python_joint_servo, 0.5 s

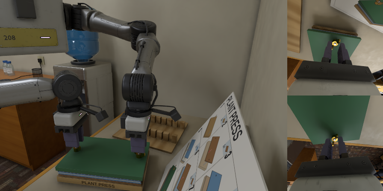R joints 55 15 -78 93 -124 93 30, 464 4 89, 0 0 -100, 68 -73 0, 20. L joints 78 21 -105 67 87 -68 -91, 613 133 91, 0 1 -100, 64 -77 -1, 20. Torso joints 412. Base. Camera 959 -150 392, -72 62 -32, 65 76 0
right.servo_j([0.958, 0.259, -1.364, 1.622, -2.164, 1.624, 0.530])
right.gripper.move(0.020)
left.servo_j([1.366, 0.361, -1.838, 1.177, 1.512, -1.191, -1.588])
left.gripper.move(0.020)
torso.move(0.412)
base.move(0.000, 0.000, 0.000)

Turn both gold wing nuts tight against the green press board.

right.servo_j([1.095, 0.274, -1.545, 1.620, -2.031, 1.495, -0.598])
left.servo_j([1.353, 0.364, -1.815, 1.179, 1.488, -1.203, -0.377])
